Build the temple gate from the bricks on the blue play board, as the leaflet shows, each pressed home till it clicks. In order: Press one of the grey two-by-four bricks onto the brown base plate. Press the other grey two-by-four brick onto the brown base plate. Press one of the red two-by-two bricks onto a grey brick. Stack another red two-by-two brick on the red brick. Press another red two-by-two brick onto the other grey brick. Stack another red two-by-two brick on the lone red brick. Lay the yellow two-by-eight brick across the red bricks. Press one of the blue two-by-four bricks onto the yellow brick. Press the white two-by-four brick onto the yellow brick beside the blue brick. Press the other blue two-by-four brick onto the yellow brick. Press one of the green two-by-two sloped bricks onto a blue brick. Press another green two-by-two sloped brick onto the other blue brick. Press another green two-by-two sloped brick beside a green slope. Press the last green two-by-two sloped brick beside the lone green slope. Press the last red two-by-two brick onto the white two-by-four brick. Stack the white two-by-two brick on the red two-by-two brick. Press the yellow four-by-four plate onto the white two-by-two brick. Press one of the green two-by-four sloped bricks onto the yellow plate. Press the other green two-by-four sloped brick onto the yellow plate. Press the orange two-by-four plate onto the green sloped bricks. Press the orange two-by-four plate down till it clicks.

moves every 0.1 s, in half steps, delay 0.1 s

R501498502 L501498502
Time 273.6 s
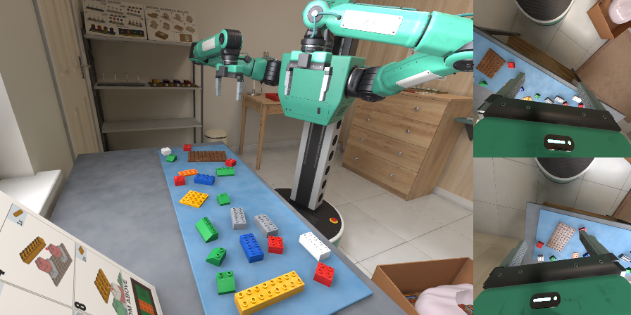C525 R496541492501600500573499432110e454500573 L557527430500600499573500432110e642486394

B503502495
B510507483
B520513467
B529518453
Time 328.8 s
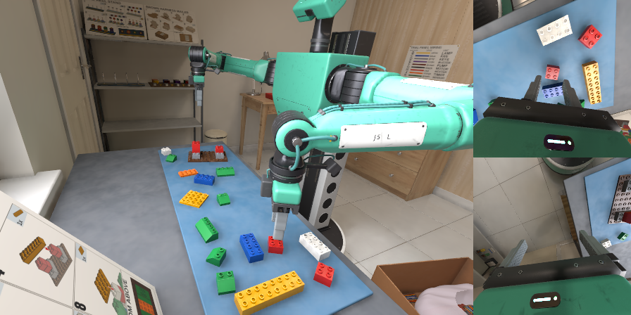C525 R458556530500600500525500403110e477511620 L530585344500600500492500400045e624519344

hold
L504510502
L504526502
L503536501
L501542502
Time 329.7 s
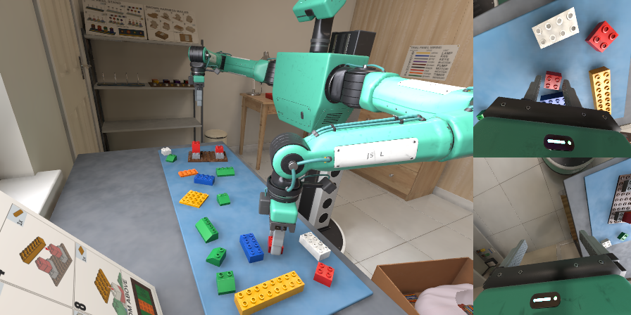C525 R458556530500600500525500403110e477511620 L531597344500600500492500400045e622521344

hold
L501498502500500500500
hold
L501494502
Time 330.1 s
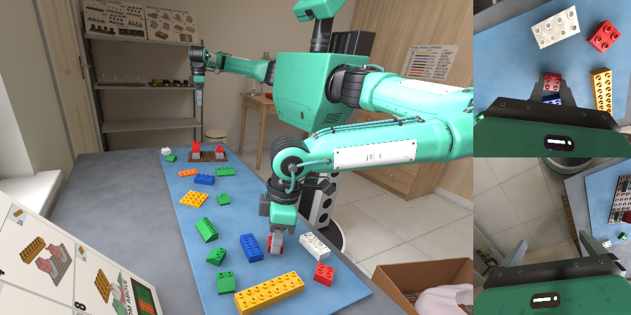C525 R458556530500600500525500403110e477511620 L531598344500600500492500400031e622522344

L501478502
L501460502
L499450510
L494452521500498500500
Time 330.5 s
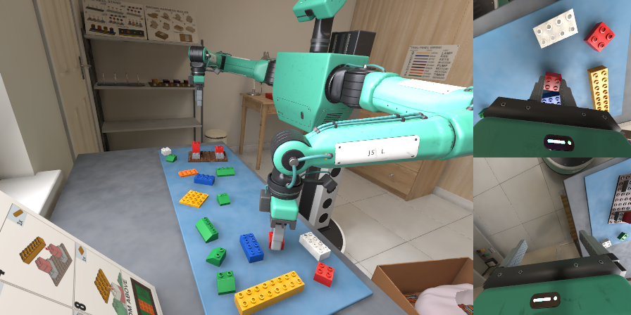C525 R458556530500600500525500403110e477511620 L531593344500600500492500400031e623521344

L487468545e483490497
L478482568500496500500e469490494
L468488593500494500500
L463490611500494500500
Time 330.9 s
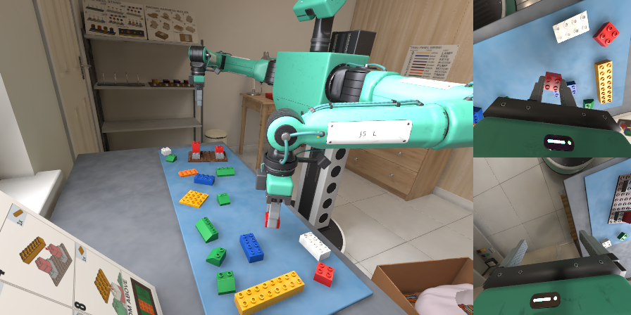C525 R458556530500600500525500403110e477510620 L528586354500600500494500400031e620519344

L462490619500494500500
L460490620503492501500e417498498
L460490620503492501500e408494503
L460490620500494500500e400496509
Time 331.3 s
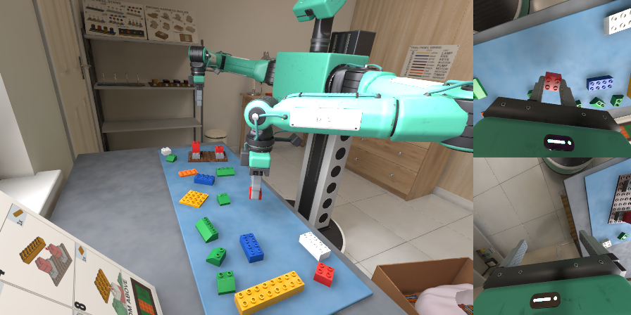C525 R458556530500600500525500403110e477511619 L519584379500600500499500400031e605519343

L462490619500494500500e393498516
L462490619500494500500e388498524
L462490619501492502500e387500532
L462492619501492502500e387502539
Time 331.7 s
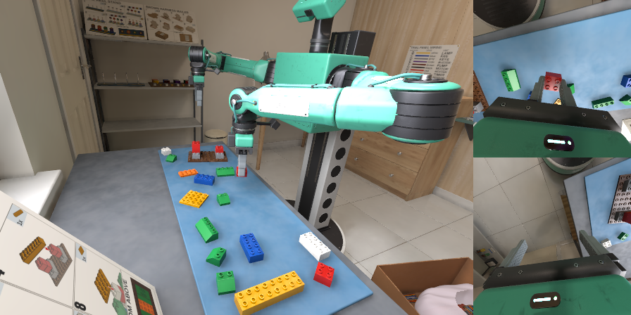C525 R458556530500600500525500403110e477511619 L510582406500600499504499400031e581518346

L461492618501494502500e386500549
L459490619501494502500e387498558
L462490619501492502500e390500569
L462490619500494500500e394502575
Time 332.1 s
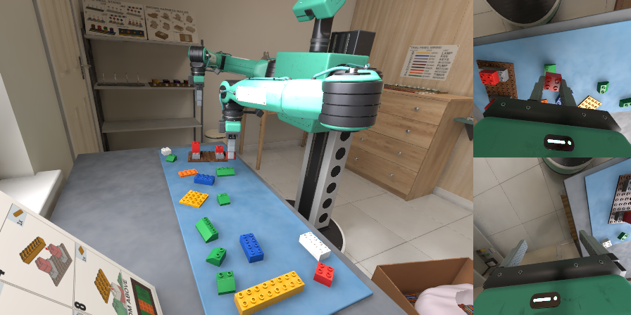C525 R458556530500600500525500403110e477511620 L501581433499600500510500400031e556517357

L463492614500494500500e403498581
L466492607501494502500
L473494585501494502500
L481498558
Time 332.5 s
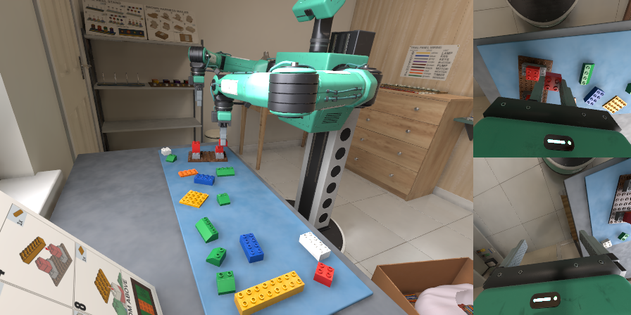C525 R458556530500600500525500403110e477511620 L493579459500600499515499401031e534517375

L491512533
L497520514
L499514503
L502504499
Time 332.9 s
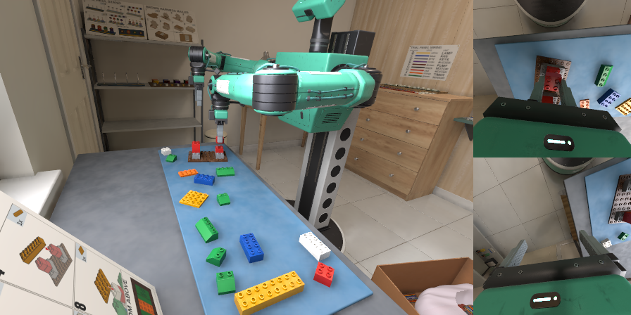C525 R458556530500600500525500403110e477511619 L490581468500600500517500401031e528519383

hold
hold
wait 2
L503498498
hold
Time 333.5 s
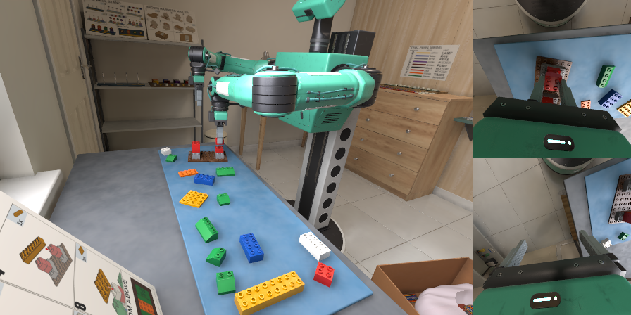C525 R458556530500600500525500403110e477511620 L490582468500600500516500401031e528519383

L503498498
hold
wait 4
L502510499
L499522498501500497500
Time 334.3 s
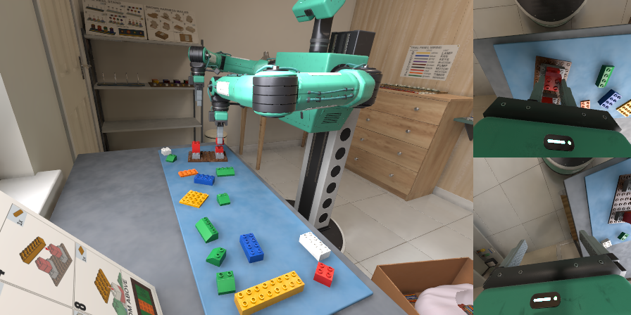C525 R458556530500600500525500403110e477511620 L490582468499600500516500401031e528519382

L499518498
L502510499
hold
hold
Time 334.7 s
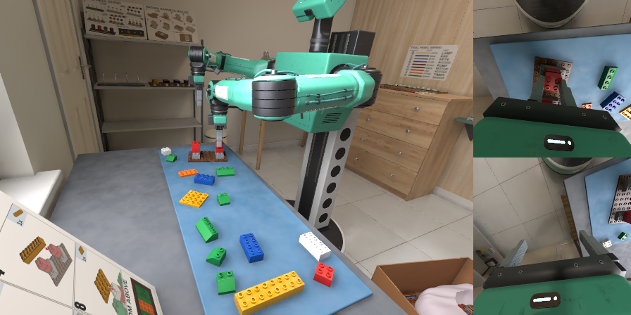C525 R458556530500600500525500403110e477511620 L489585467501600500517500401031e528522383

L502502499
hold
L502502496
L505502497
L506502498
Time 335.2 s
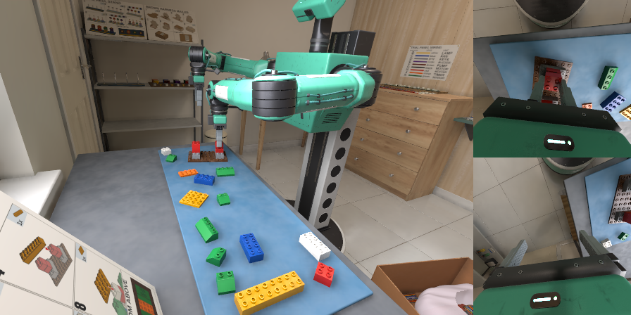C525 R458556530500600500525500403110e477511620 L489585467501600500516500401031e528522383

L507502500
L504502502
L501500502
L500500500
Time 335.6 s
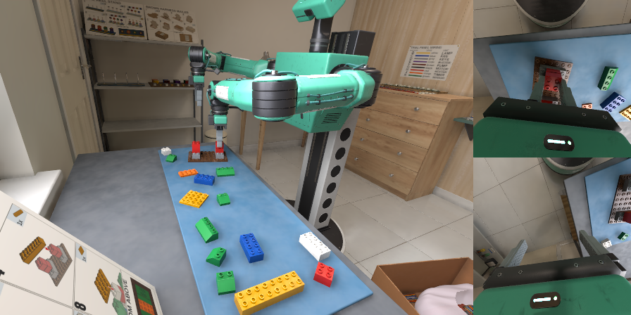C525 R458556530500600500525500403110e477511619 L490586468501600500516500401031e528522383

hold
L501504497
L503508498
L503514498
L505522497
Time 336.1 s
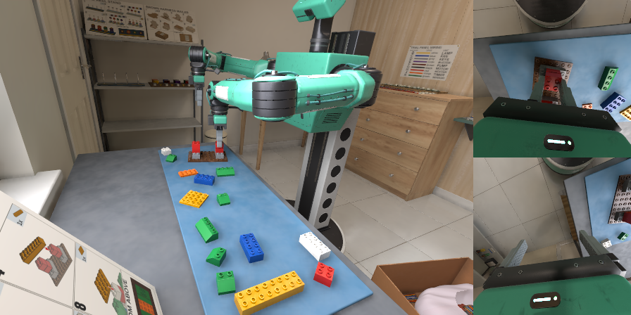C525 R458556530500600500525500403110e477511620 L490586468501600500516500401031e528522383

L505518497
hold
hold
L503508498500500500500
L502500499e498492501
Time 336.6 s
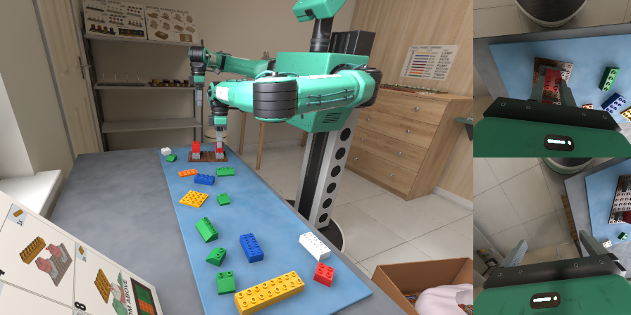C525 R458556530500600500525500403110e477511619 L490586468500600500516500401031e528523382

Le498490501
L502498499500500500511
hold
hold
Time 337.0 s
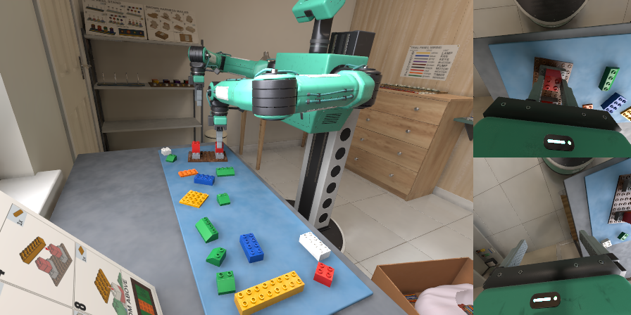C525 R458556530500600500525500403110e477511619 L489586468500600500516500401041e528521383

hold
L504496499
L503480501
L502458499
L503430493
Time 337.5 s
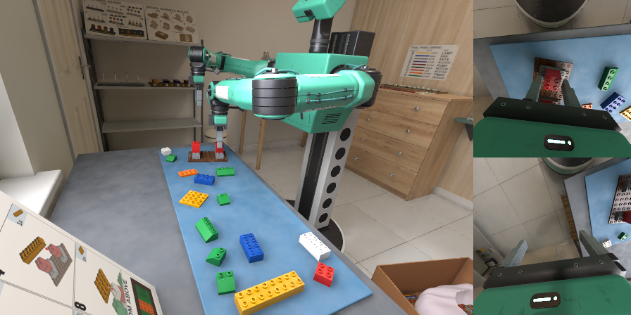C525 R458556530500600500525500403110e477511620 L490585468500600500516500401042e528520383

L506412487
L508414473500498500500
L513430455500496500503
L519454432500496500500
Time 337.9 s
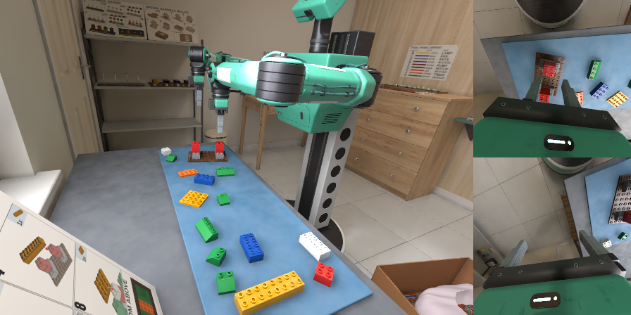C525 R458556530500600500525500403110e477511620 L490568464500600500517500401042e531512380

L525474411500496500500
L528496395500496500500e578500429
L530512386500494500500e586506431
L532520382500494500500
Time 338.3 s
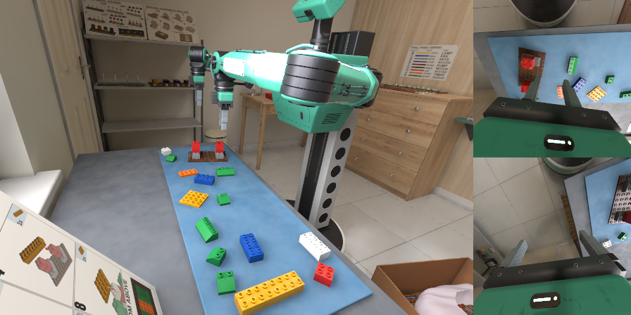C525 R458556530500600500525500403110e477511620 L495562446500600500520500402045e545509366

L532522382500494500500
L531522384499494498500
L531520384499494498500
L531520384500494500500e597510465
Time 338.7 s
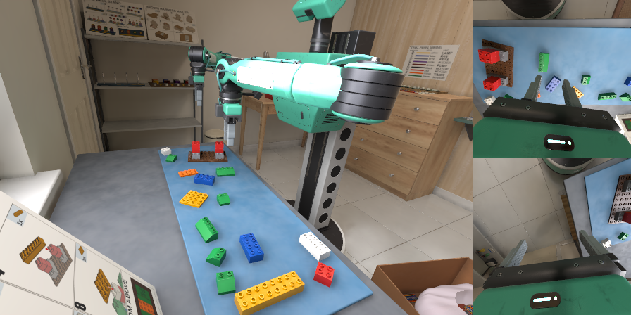C525 R458556530500600500525500403110e477511620 L501566419500600501525501403045e566513352

Re498502497 L531520384498494501500e593506470
L531520384498494501500
L531520384500492500500
L532524382499492498500
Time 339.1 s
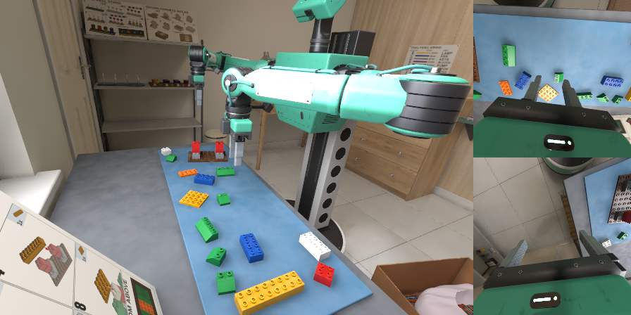C525 R458555530500600500525500403110e477511620 L507571393499600500529501404045e588516345

L530520382497494499500
L529520385498494501500e559506495
L531520384500494500500e553502496
L531520384500494500500e543502500
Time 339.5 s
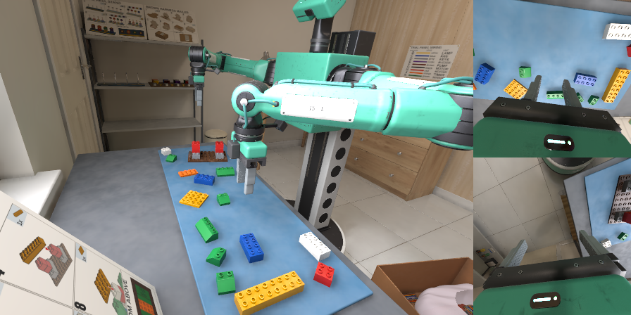C525 R458556530500600500525500403110e477511620 L513576367500600500534500406045e604518343

L530518386498494501500
L531520384498494501500
L529520385498494501500
L527518393497494499500
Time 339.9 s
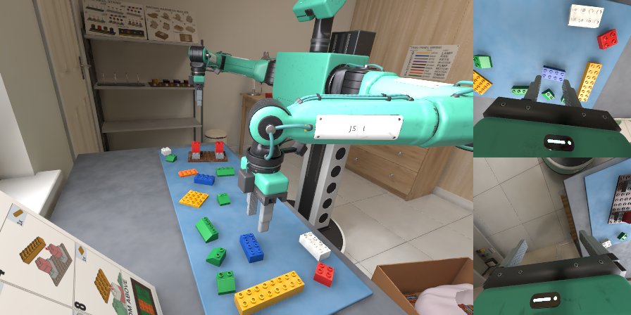C525 R458556530500600500525500403110e477511620 L520581340500600501538501408045e614519343

L525514404497494499500
L517510428
L512506453498498501500e494498499
L506502479e494494499
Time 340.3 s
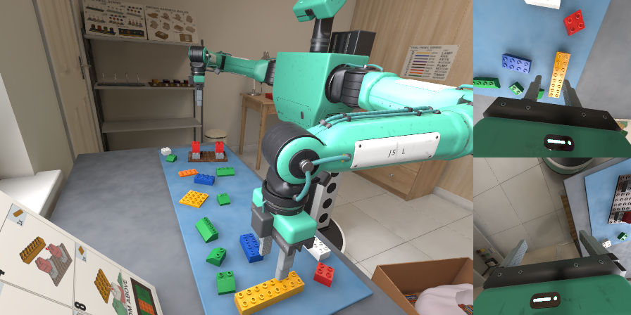C525 R458556530500600500525500403110e477511620 L525585319500600501542500409045e615521343

hold
L499496503
hold
hold
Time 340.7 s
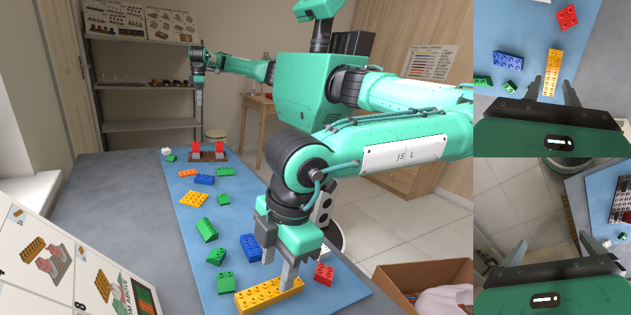C525 R458556530500600500525500403110e477511620 L526586316500600500542500409045e615520343

hold
L499498503
L499498506
hold
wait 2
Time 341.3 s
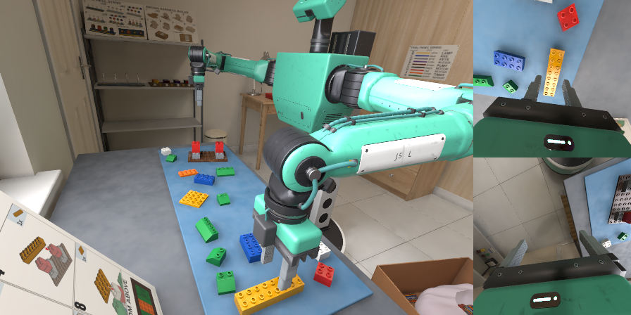C525 R458556530500600500525500403110e477511620 L525586316500600500542500409045e615520343

L500510500
L497524499
L496534501
L497540499
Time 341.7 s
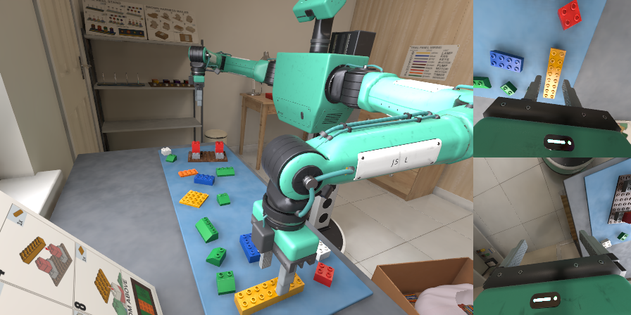C525 R458556530500600500525500403110e477511620 L525589316500600500542500409045e614521343

L500536500
L501526502
L501514502
L501502502500500500474
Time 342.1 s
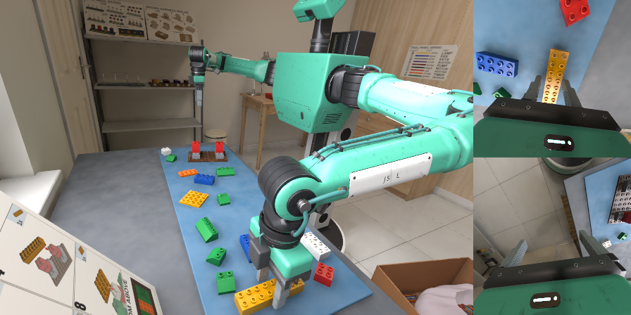C525 R458556530500600500525500403110e477511620 L524597316500600500542500409045e613523343

hold
hold
hold
L501494502
L501478502
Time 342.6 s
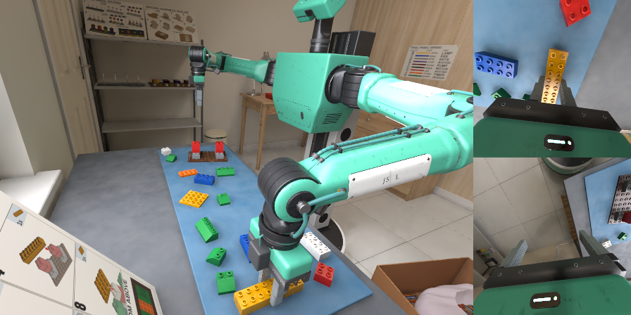C525 R458556530500600500525500403110e477511620 L524597316500600500542500409031e612523343

L501458502
L501432504
L497410509
L494406523500502500500e499474498
